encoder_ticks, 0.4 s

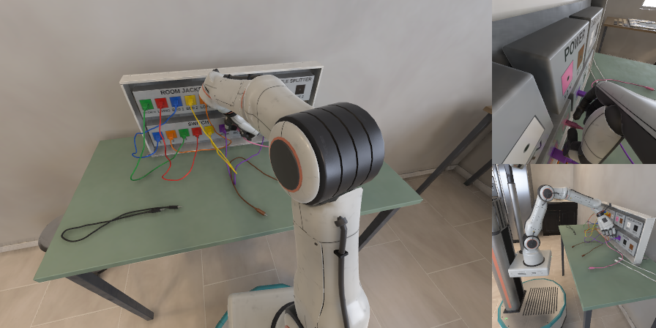R joints -19 17 92 -55 68 109, 723 110 92, 43 25 -87, 16 -97 -20, 10, tips 24 44 154, 25 89 157, 9 63 96, -14 59 85, -32 57 77. Torso joints 312. Base. Camera 23 149 583, 71 -7 -70, -10 -100 0
1836,2238,3091,1423,2818,3286,10,24,44,154,25,89,157,9,63,96,-14,59,85,-32,57,77,312,0,0,2048

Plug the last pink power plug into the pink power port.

1832,2182,3144,1421,2824,3285,11,24,44,155,25,90,156,9,62,105,-14,57,93,-30,56,84,313,0,0,2048
